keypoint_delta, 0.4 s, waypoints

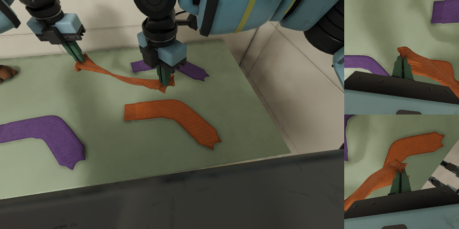R -21 289 295, 1 100 2, 71 0 -70, 3. L -304 294 402, 1 100 5, 100 -1 3, 3. Base. Head -8 58. Camera 1282, 0 85 53, 100 0 0

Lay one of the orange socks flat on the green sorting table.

R641521493502500497494500502 L660518497497501494506501491 B500500500 E500500
